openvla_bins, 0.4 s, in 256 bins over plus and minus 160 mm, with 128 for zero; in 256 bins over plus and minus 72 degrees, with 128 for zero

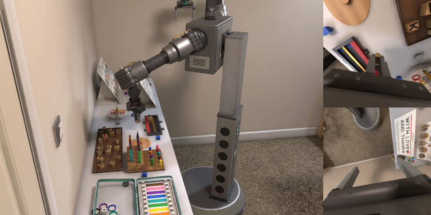R 166 -643 2118, 1 90 43, -99 6 -11, 110. L -151 78 1839, 7 85 51, -84 -23 50, 12. Base. Camera 1706, -1 -91 -42

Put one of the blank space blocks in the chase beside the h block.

128 128 128 128 128 128 255 173 118 165 128 186 154 0 128 128 128
